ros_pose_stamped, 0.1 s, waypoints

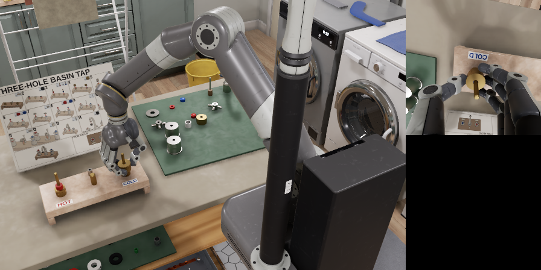R 540 307 103, 0 0 -100, -7 100 0, 34, tips 0 -25 175, 30 19 176, 0 32 179, -30 19 176. Base. Camera -552 558 1054, 71 -35 -61, -45 -89 -2
pose: {position: {x: 0.5401, y: 0.3074, z: 0.1025}, orientation: {x: -0.037, y: 0.999, z: 0.000, w: 0.001}}
gripper: {position: 0.0341}
thumb: {thumb_x: 0.0000, thumb_y: -0.0249, thumb_z: 0.1746}
index: {index_x: 0.0303, index_y: 0.0185, index_z: 0.1756}
middle: {middle_x: 0.0000, middle_y: 0.0325, middle_z: 0.1788}
ring: {ring_x: -0.0303, ring_y: 0.0188, ring_z: 0.1758}
base: {forward: 0.0000, left: 0.0000, turn_left: 0.000}

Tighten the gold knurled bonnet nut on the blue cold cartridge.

pose: {position: {x: 0.5362, y: 0.3090, z: 0.1020}, orientation: {x: 0.297, y: 0.955, z: 0.000, w: 0.002}}
gripper: {position: 0.0187}
thumb: {thumb_x: 0.0000, thumb_y: -0.0116, thumb_z: 0.1707}
index: {index_x: 0.0303, index_y: 0.0161, index_z: 0.1756}
middle: {middle_x: 0.0000, middle_y: 0.0159, middle_z: 0.1748}
ring: {ring_x: -0.0303, ring_y: 0.0165, ring_z: 0.1758}
base: {forward: 0.0002, left: 0.0000, turn_left: 0.000}
